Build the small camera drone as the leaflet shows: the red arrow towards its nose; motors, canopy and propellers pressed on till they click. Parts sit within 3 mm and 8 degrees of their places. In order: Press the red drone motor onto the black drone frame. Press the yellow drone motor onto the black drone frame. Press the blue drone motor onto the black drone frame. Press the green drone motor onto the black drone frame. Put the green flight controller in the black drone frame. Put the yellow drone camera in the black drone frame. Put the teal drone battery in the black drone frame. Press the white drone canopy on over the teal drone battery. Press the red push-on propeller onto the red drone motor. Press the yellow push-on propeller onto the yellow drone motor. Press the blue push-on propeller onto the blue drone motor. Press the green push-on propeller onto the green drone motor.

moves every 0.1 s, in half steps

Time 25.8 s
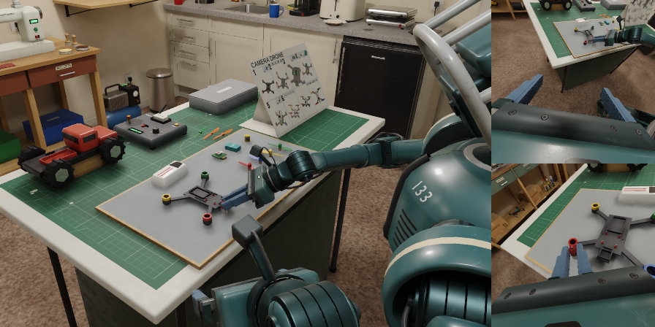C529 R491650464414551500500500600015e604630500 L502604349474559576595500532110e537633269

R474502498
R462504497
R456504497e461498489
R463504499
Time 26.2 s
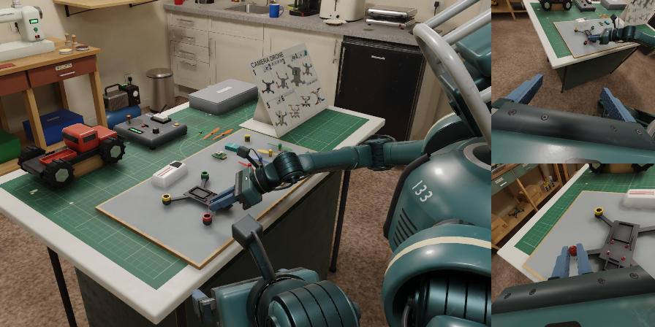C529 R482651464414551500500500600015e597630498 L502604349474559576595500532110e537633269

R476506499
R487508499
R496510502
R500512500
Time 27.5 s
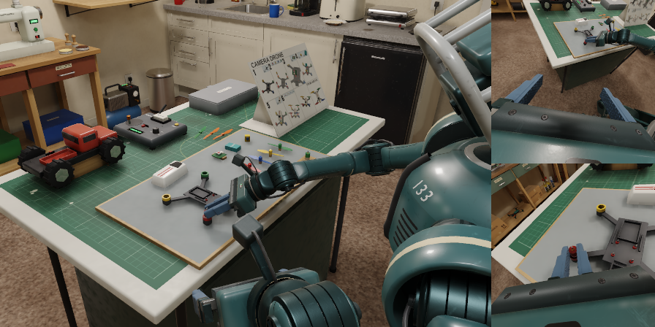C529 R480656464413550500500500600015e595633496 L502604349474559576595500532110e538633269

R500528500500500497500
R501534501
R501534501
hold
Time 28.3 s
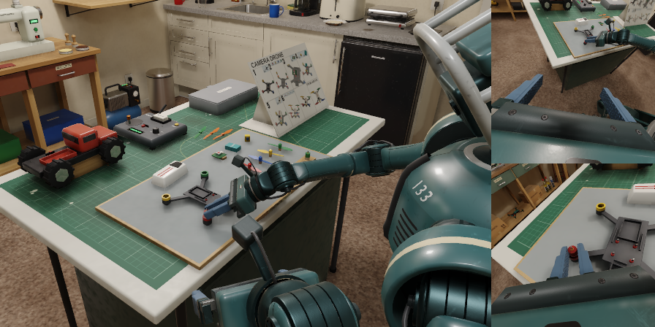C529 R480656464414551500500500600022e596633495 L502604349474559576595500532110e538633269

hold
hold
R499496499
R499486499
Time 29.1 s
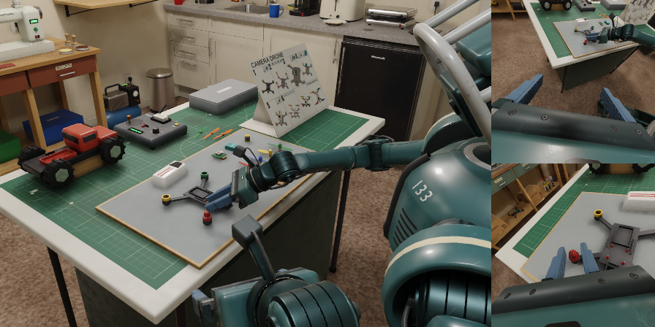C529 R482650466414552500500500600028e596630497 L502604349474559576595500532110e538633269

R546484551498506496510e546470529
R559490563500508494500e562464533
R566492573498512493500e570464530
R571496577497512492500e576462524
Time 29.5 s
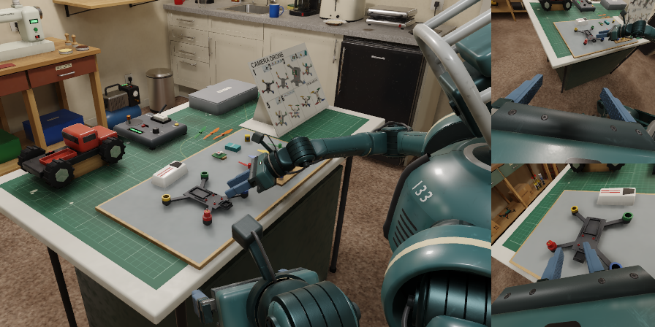C529 R495648480417556506508501600038e609623504 L502604349474559576595500532110e537633269

R571498577500512492500e577460520
R572500575500512492500e574456514
R572500575497512492500
R571500577497512492500
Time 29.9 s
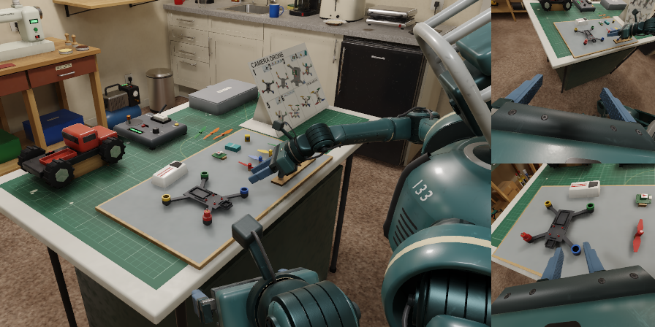C529 R511648497422561513517502599038e626614507 L502604349474559576595500532110e538633269

R571502577500512492500
R569504575500512492500
R571504577500512492500
R572506575498512493500
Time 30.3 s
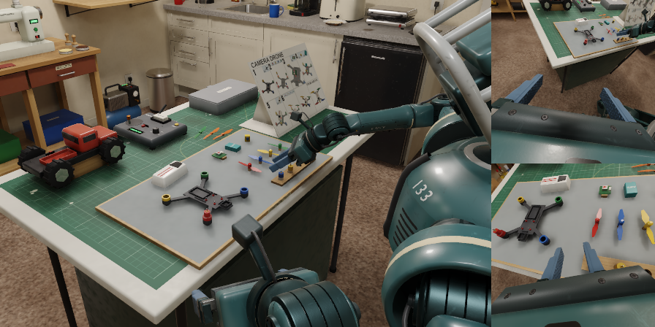C529 R527649514427566519526501597038e640603506 L502604349474559576595500532110e538633269

R569506572497512492500
R560508564498512490500
R550510555500512492500
R538510538498510493500
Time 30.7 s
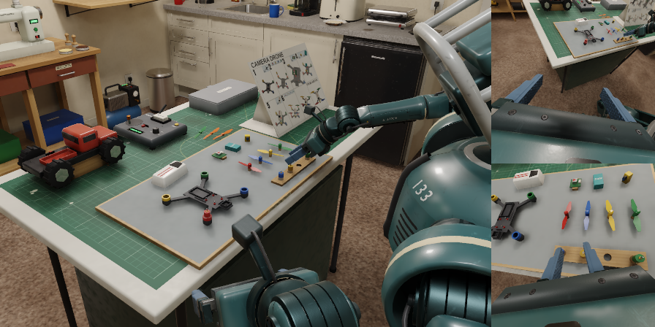C529 R539651527433570524535500594038e648595504 L502604349474559576595500532110e538633269

R525506526500508494500
R512504511500506497500
R504502504
hold
hold
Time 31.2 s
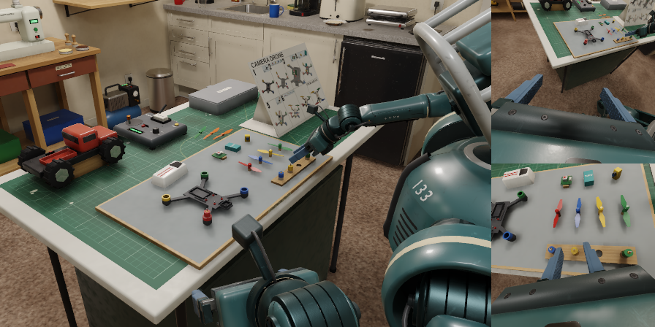C529 R542651529435572526538500593038e650594503 L502604349474559576595500532110e538633269

R493508502
R489518503
R487528505
R487532505
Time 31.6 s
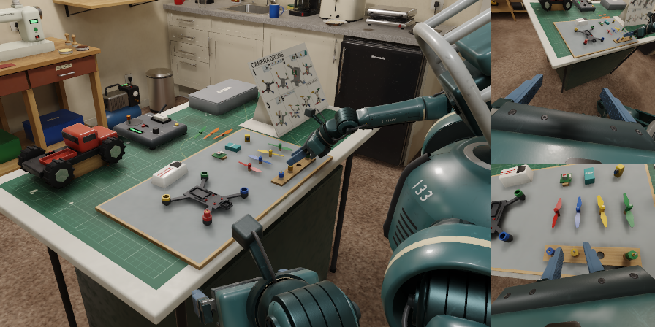C529 R540655530435572526538500593038e648597504 L502604349474559576595500532110e538633269

R492528503
R497520500
hold
R500502500
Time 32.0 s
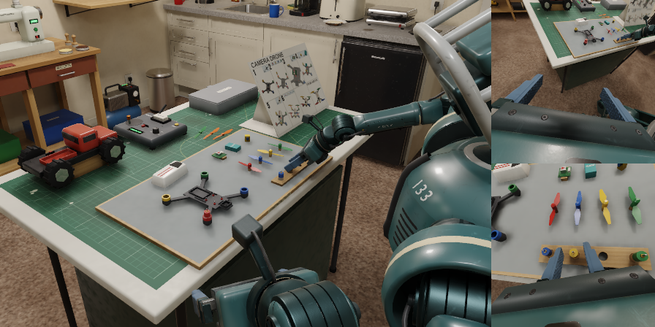C529 R539659530435572526538500593038e646599504 L502604349474559576595500532110e538633269

hold
R500500500500498500462
hold
hold
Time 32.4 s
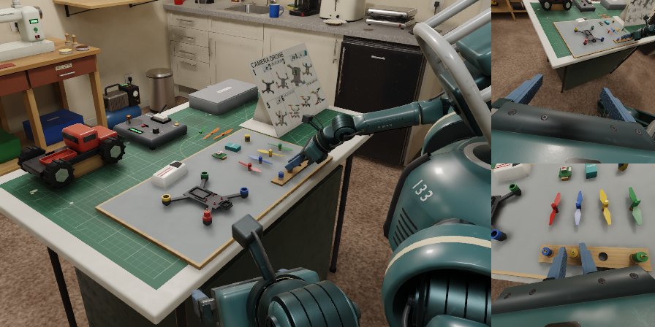C529 R539659530435572526537500593021e646599504 L502604349474559576595500532110e538633269

hold
hold
hold
R500492500
R500480500
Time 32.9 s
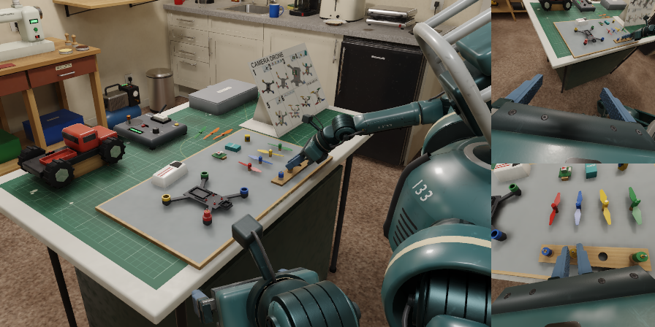C529 R539659530435572526537500593015e646599504 L502604349474559576595500532110e538633269

R492472500
R479474499500496500500
R456476495500490500500
R430476487500488500500
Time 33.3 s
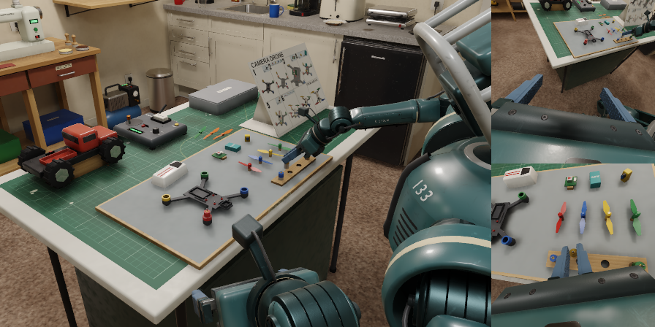C529 R534653530434572523534500594015e643601505 L502604349474559576595500532110e538633269

R414478475500488500500e430544514
R407482465500486500500e421540511
R406486457500486500500e414536507
R406490451500486500500
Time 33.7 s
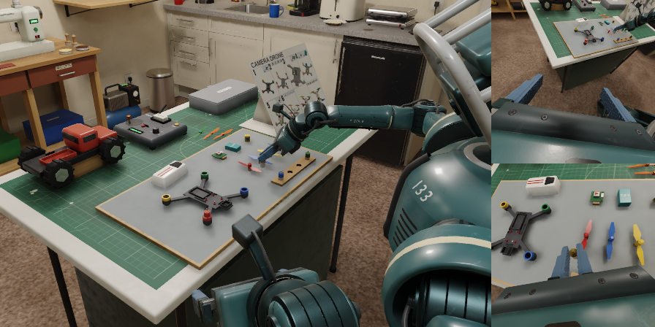C529 R514649523433572516524500597015e626610508 L502604349474559576595500532110e537633269

R409492448500486500500
R410494447500488500500
R410496444501488501500
R410498444501486501500
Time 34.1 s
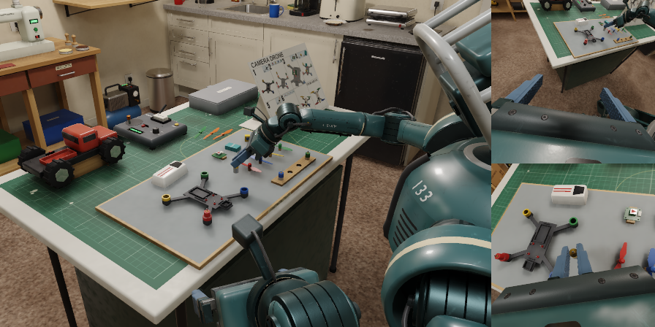C529 R494647511431572510514500599015e607616506 L502604349474559576595500532110e537633269

R412500442500486500500
R413500441500486500500
R414502442500488500500
R414504442499488501500
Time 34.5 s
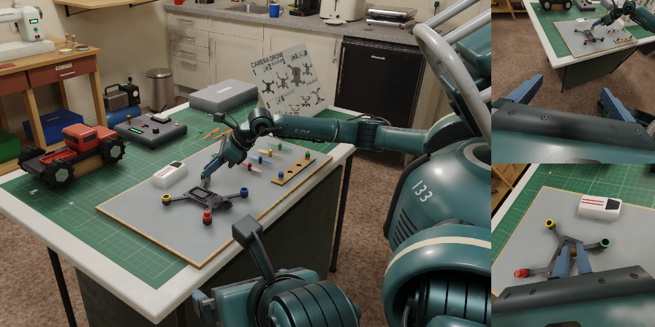C529 R474648498431572503503500600015e587618499 L502604349474559576595500532110e537633269

R420506448499486501500
R430508454501486501500
R448508465501488501500
R464506477500490500500
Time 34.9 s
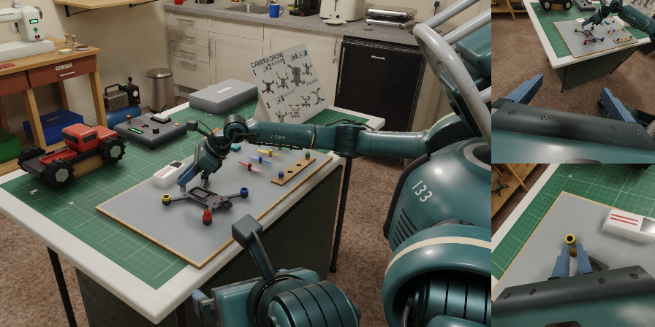C529 R459649488431572495493500600015e572617490 L502604349474559576595500532110e537633269

R478504488500494500500
hold
hold
R501500501
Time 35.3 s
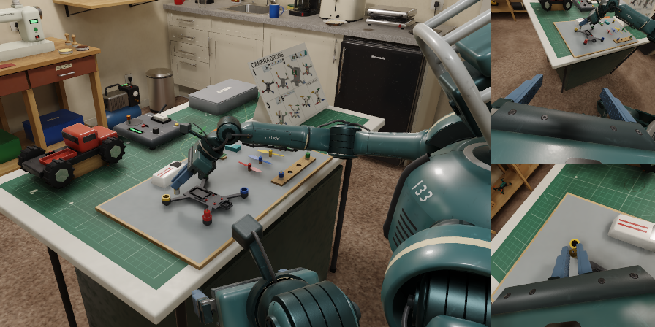C529 R456650486431572494490499600015e569617488 L502604349474559576595500532110e537633269

hold
R496500499
R489500500
R479500499
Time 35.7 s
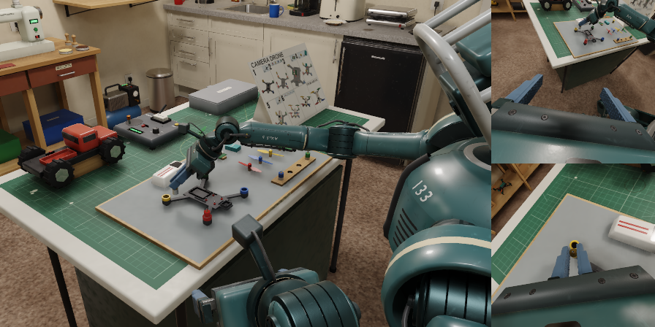C529 R454650487431572494490500600015e568616487 L502604349474559576595500532110e537633269

R472502498499500501500
R472504498
R479504499
R486506501
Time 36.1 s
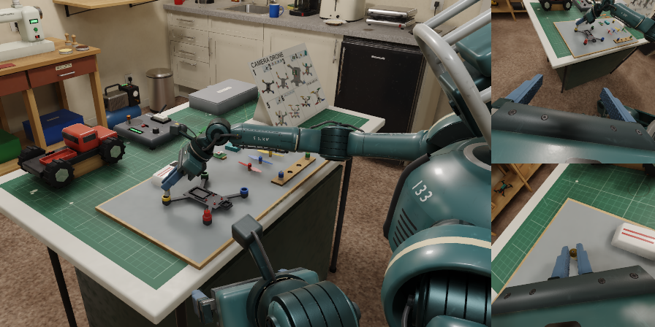C529 R449651486431572493490500600015e562615482 L502604349474559576595500532110e537633269

R494510500
R499510501
R500512500
R501510499
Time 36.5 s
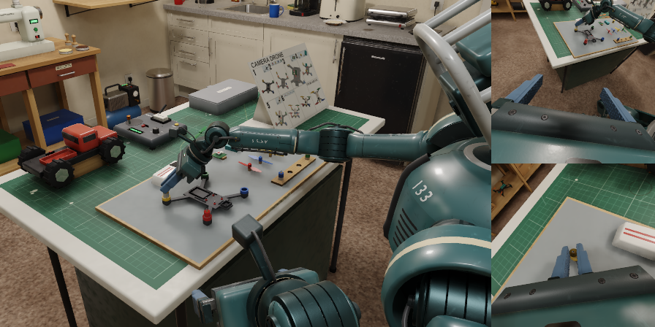C529 R448653486430572493491500600015e561615481 L502604349474559576595500532110e537633269

hold
hold
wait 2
R499508501
R499518501
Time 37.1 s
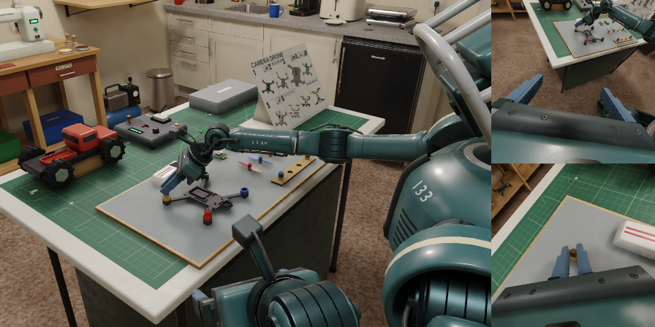C529 R448655486431572493491500600015e561616481 L502604349474559576595500532110e537633269

R500524500
R501526499
R503536500
R503544500
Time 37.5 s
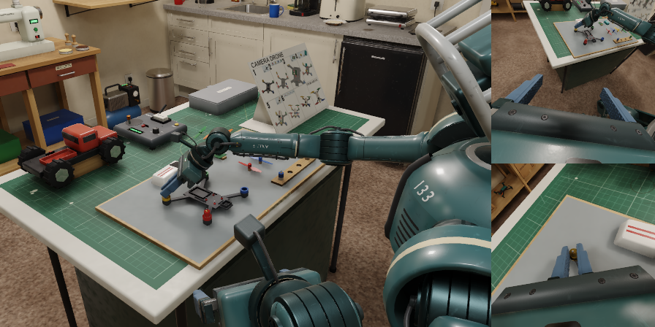C529 R448656486429570493491500600015e562617481 L503604349474559576595501532110e538633269

R503542500
hold
hold
R503520500
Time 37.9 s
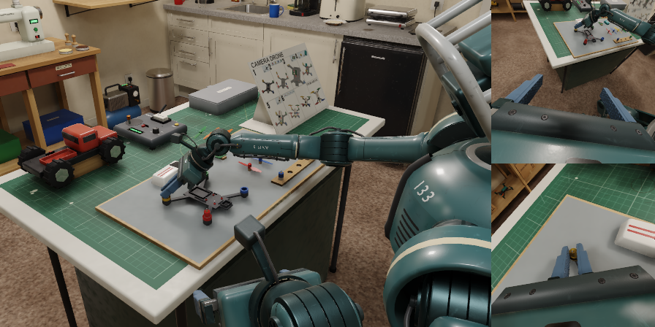C529 R448657486428569493491500600015e562618480 L503604349474559576595501532110e538633269

R504504501500500492513
R503502500
R501498501
hold
